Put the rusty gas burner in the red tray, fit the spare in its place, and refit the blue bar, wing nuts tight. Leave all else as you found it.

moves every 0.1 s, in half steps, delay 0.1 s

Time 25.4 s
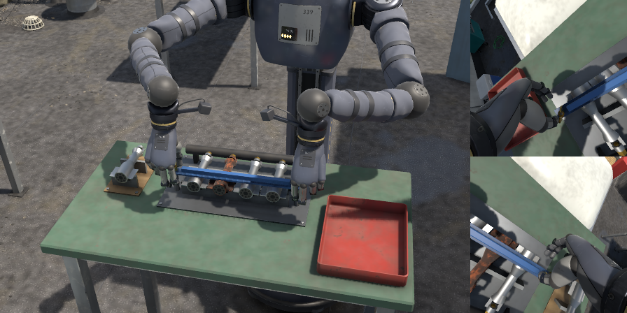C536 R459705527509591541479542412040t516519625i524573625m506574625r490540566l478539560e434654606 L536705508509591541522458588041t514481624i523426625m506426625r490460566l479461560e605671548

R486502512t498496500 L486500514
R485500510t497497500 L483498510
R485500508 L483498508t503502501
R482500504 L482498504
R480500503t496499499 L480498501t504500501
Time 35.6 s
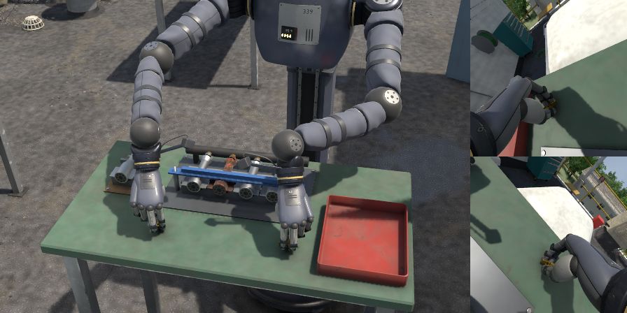C536 R449722498500600500507500400006t515535624i524556626m506558625r490542556l478541551e442662600 L525722479500600500492500600006t515463625i525441626m506443625r490457555l478458551e589676551

R500486500t500497500i500505500m500504500 L500486500t500503500i500496500m500496500
R500466500t500492500i500511500m500508500r500499502l500499502 L500466500t500509499i500493499m500492500r500501502l500501501
R505442507t501489500i500513500m500510500r501497503l500499504 L499442510t500513499i499490499m500488500r500504503l501502505
R511422521m500508500r500499506l500499503 L499422524m500491500r500501505l500501504e518474487
R520416540500502500500r500500504l501499505 L500416544500504500500t500506500i499496500r500501504l501502504
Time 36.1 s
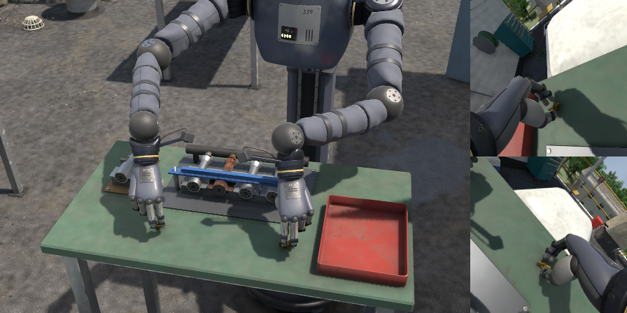C536 R450713499500600500507500400028t515525624i524569626m507568625r490540559l478540554e438657603 L525713481500600500492500600027t515474624i524431625m506431625r490460558l478460553e592672549

R531426560500510500500i500501500r500499503l501499504 L501426566500510500500r500500506l500501504
R539446577502520500500r500500502l501499504e449468553 L500446585502520500500l501501504
R542468587502528500500r500500502l500500502e455474553 L501468597502530500500r500500504
R544486587502532500500r500500502 L501488599502534500500
R544498583500532498500r500500502 L501500595502532500500l500500501
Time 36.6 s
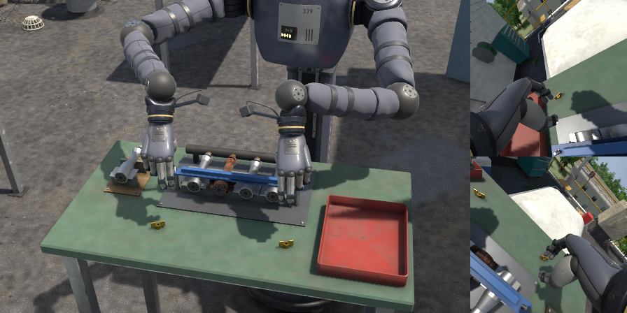C536 R458699517499600500491500400034t515522624i524571626m507571625r490540564l479539559e426650616 L525698501500600499509501600034t515477624i523429625m506429625r490460565l479461559e603674549

R536504568500524498500 L499504579502524500500
R525512549502512500500 L499510555502512500500
R514510526 L498512531
R505508509502502500500
hold
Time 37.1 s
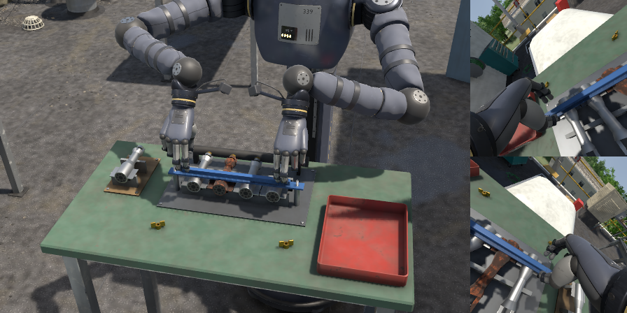C536 R465700530500600500477499403034t515522624i524571626m507571625r490540566l478539559e423652620 L525699516500600500523500597034t515477624i523429625m506429625r490460566l479461560e607677551

L500500500
hold
hold
R498510502t500505500i500494500m500495500 L498512500498502500500t500495500i500505500m500504500e506500501
R496520503 L498522500e508504503
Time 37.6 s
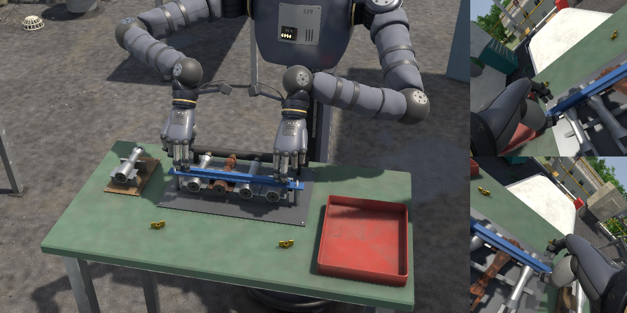C536 R466701531500600500476500403032t515523624i524570626m507570625r490540566l478539559e423652620 L525700516500600500523500597032t515476624i523430625m506430625r490460566l479461560e607677551

R498524502t500505500i500493500m500495500 L500524502500502500500i500505500m500505500
R500518500500500498500t500504500i500493500m500495500 L500520500t500496500i500505500m500505500
R500510500t500504500i500493500m500495500 Lt500496500i500505500m500505500
Rt500504500i500493499m500495500 Lt500496500i500505500m500505500
Rt500504500i500493499m500495500 L500500500t500496500i500505500m500505500
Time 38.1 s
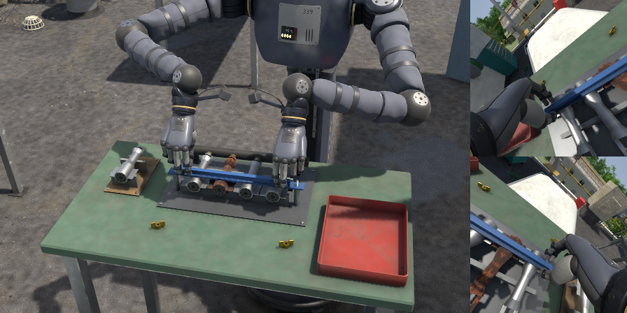C536 R465705531500600500476500403015t516531624i524559626m507561625r490540566l478539559e423654621 L524705516500600500524500597016t515469624i523438625m506438625r490460566l479461560e608679552

Rt499504500i500495500m500495500 Lt500496500i500505500m500505500
Rt499504500i500499500m500495500 Lt500496500i500505500m500505500
Rt499500500m500494500 Lt500496500i500506500m500505500
Rt500504499i499495499m500498499 Lt500499500i500501500m501500500
Rt501511497i498491498m499495497r500501498l501500498 Lt501492497i499503498m500502498r500500499l500500499
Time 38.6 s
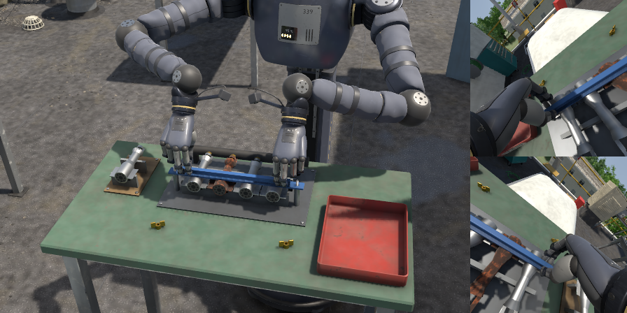C536 R465705531500600500476500403010t515533625i524557626m507557627r490540566l478539559e423654621 L524705516500600500524500597009t515467625i524443626m506443626r490460566l479461560e608679552

Rt502517494i498488496m499493495r500500497 Lt502485495i499506497m500505497r500500497l501500497
R500498502t502517494m499492496r500500497l501500497 L500498502t502482493i498509496m499508496
R500486502r500500497 L500484502r500500497l501499497
R502470500r500500497l500500498 L500468500r500500497l501499497
R499458494r500500497l500500498 L499458492t502484495
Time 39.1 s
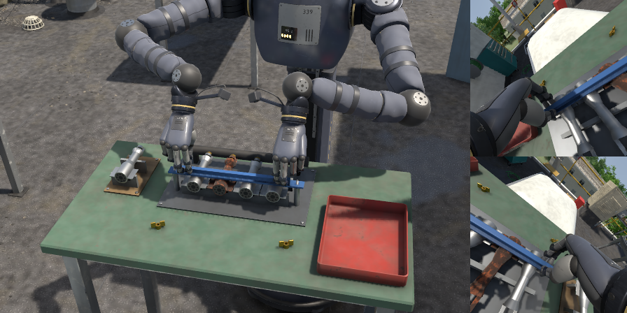C536 R465702530501600500476500403007t515534624i525556626m506557625r490540561l479539556e423653621 L524702516500600500524500597007t515465624i523443625m506443625r490460562l479460556e608677551

R498460482i497489496r500500497l500501498 L496460482r500500497l500500498
R491478453e518482467 L489478453
R483500424r500501498l500501498 L484502426r500499497l500500498
R481524410500498500500 L480524412
R482544416 L482542416
